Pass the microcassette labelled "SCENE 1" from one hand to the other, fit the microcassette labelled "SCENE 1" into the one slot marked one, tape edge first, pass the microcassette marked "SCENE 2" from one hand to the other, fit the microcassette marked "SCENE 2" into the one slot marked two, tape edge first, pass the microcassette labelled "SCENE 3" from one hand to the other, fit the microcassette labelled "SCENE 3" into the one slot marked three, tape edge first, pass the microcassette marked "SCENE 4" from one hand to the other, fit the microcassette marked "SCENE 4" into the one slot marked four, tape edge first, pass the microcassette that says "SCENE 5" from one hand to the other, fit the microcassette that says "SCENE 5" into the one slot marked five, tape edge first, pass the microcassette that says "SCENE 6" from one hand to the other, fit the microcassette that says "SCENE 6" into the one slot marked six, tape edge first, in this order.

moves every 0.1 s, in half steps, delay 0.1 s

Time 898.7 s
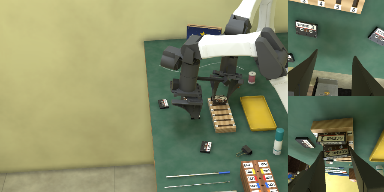C535 R560760603486585449598518503049 L534754577488599497498496400068

R496518498527500475500
R495520496519498473500
R494520497510498478500
R495516499505500485500
R497510499
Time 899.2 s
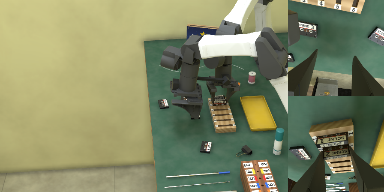C535 R559764603501593463600501506049 L534754577488599497498496400068

hold
R497506499
hold
R497506499500500500512
hold
hold
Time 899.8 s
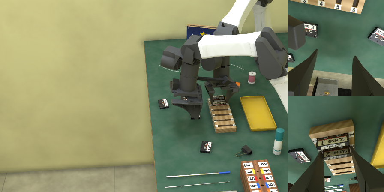C535 R559764602502593463600500506061 L534754577488599497498496400068

hold
R501502502
R501480502
R499452503500502500500
R498426504497504506500
R499412505494510513507 L499500505
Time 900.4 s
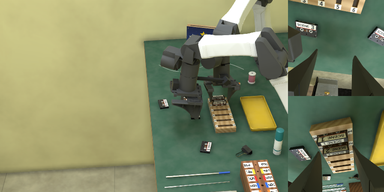C535 R559758603502593464600500505061 L534754577488599497498496400068

R499424510490516519500 L499504531
R502442512489520525500 L495514560
R503462514485524527500 L492532587501498502500
R503472514486524529500 L491550597
R501478513486526529500 L497558580
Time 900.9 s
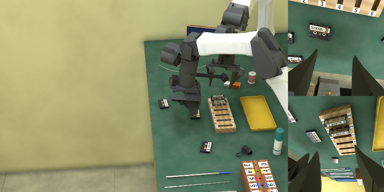C535 R559746605480588457598517490068 L534758589487599497498497400068

R500480512487524526500 L500556553499500498500
R499484510488520523500 L503538526
R500488507491514517500
R500494504494508510500 L499508505
hold
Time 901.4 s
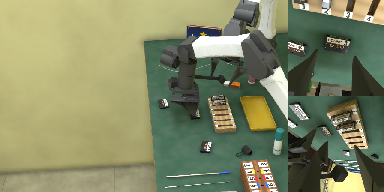C535 R559743607461581455592530475068 L534764596487599497498497400068

L501506502
hold
hold
L500524500
L499540498
L502542499
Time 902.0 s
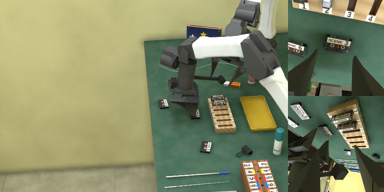C535 R559743607461581455592531475068 L533767596487599497498497400068

L503532498
hold
hold
L502508499498502501476
hold
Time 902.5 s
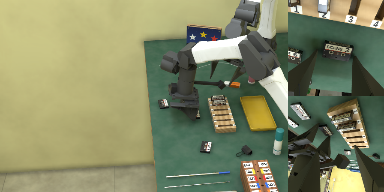C535 R559743607461581455592531475068 L533770596487599497498497400055

hold
L501506497499500498500
hold
L503504501499500498494
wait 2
L502480499509496495500
L503456501517492490500
L507438500527490482500
L511430503532488479500
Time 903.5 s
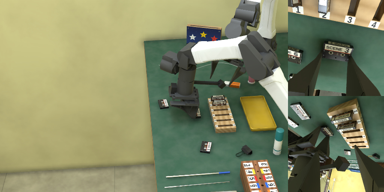C535 R559743607461581455592531475068 L534767595492600502501502400049

L516436500534486478500
R502498499497502502500 L522446499533486477500
R503496494495508507500 L525454499533486477500
R504494486493514516500 L528458500534486476500
R504492479488520523500 L529464502534486476500
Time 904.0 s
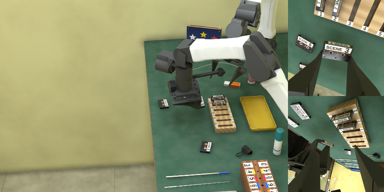C535 R559743607458579455590532472068 L538756595508596526513525404049

R503492477486524529500 L529468502535486477500
R505494476486528531500 L528472500534486476500
R504496475484528532500 L527472498534486476500
R506494474484528532500 L527474498535486477500
R504494475484528532500 L529474498535488477500
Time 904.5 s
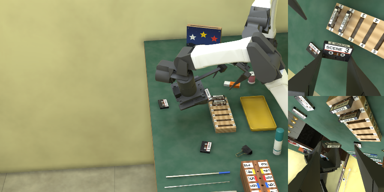C535 R560742602435563458575546453068 L544751595521584550528544415049

R507494475486528531500 L531476498533488477500
R505494476486528531500 L527478498531488478500
R505494481487522526500 L524484498527490482500
R504494484489516520500 L518486499522492485500
R504496491493510511500
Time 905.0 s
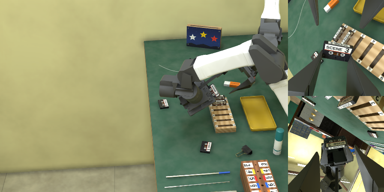C535 R561740597416543467553555435068 L550747595528567569543555429049

hold
hold
L499494498503498501500
hold
R496502493
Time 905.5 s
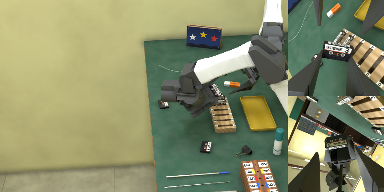C535 R561740596414540469549555433068 L551747595529564571545556431049

R474508487
R454514480500502500500
R451514482
R464510489497502499476
R483506494
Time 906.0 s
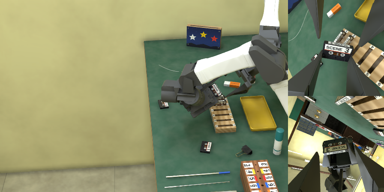C535 R555742594413540470548555432068 L551747595529564571545556431049

hold
R495502496500500500500
hold
R495502496500500500493
R495502496500500500504
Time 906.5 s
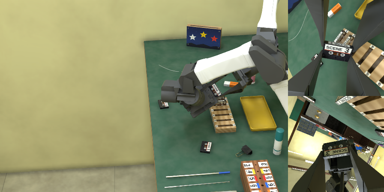C535 R554742594413540470548555432049 L551747595529564571545556431049

hold
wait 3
L500496500503498501519
hold
hold
hold
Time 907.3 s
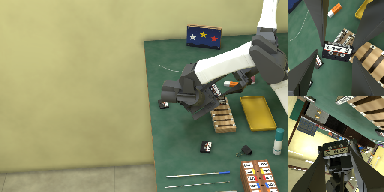C535 R554742594413540470548555432049 L551747595529563572545557432068

R497502499501496497500 L499488489498502504500
R500502504502488492500 L494474469494504513500
R505504509504478486500 L496468449487508521500
R509504511503470482500 L510470437483512531500
R510506510502464480500 L524480433480514534500
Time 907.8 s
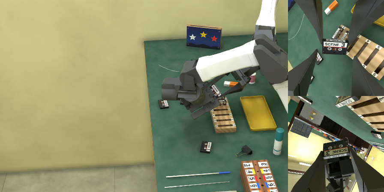C535 R554743595420546462559553439049 L551743588525570566537556426068

R512508509503462477500 L532486435480516537500
R514510508503462477500 L538492437477516536500
R514510508503462477500 L540494440477516536500
R513512506503464477500 L540496440477516536500
R511512507503462477500 L541496442480516537500
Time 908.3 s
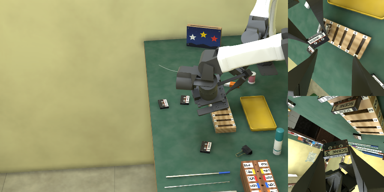C535 R557745596441558443581542459049 L558741575510585552512551415068

R511518507503462477500 L539496443480514537500
R511522507503462477500 L538498446479514535500
R510528506503464477500 L532498452479512533500
R507534505503464477500 L526500460483510526500
R506538503502468480500 L516500472489508518500
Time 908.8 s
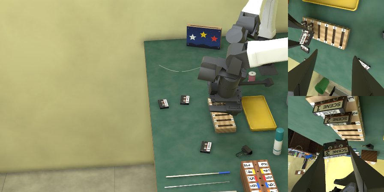C535 R559751597470567432595527485049 L565740564493592539492539408068

R505540504503474485500
R504532502501482490500
hold
R501510502
hold
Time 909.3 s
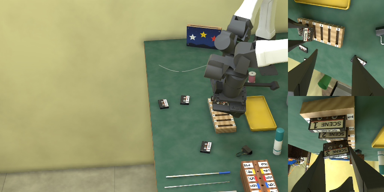C535 R560756597483569430598521497049 L566740563490592538489537408068

R499506503502500499500
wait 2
R504518502503500498500
R506528503506500499500
R505524504511502499500
R505510501514500501500
R507504500523500500500
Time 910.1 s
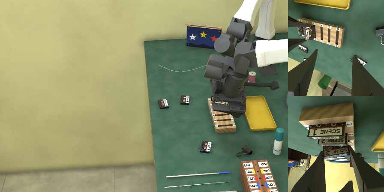C535 R561759597483572432598520497049 L566740563490592538489537408068

R506506499531498498500
R502508496536498495500
R500510496538498490500
R498512497538498485500
R498514497533498481500
